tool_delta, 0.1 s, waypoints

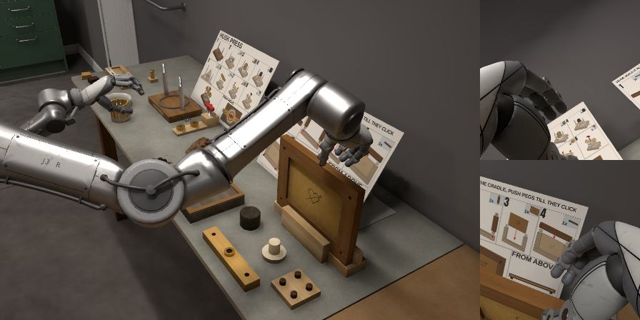R 204 521 845, -23 91 35, 85 1 53, 38, tips 14 23 134, 25 77 136, 7 77 135, -11 78 132. L -321 576 1256, 78 54 31, -50 84 -20, 54, tips 13 -16 134, 25 -86 135, 6 -86 135, -11 -87 131. Base. Camera 791, 0 53 85, 100 0 0

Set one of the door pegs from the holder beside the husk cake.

R502499492499500500501t500499500i500500500m500500500r500499500 L499500499500500501501t500500500i500500500m500500500r500500500 B499499500
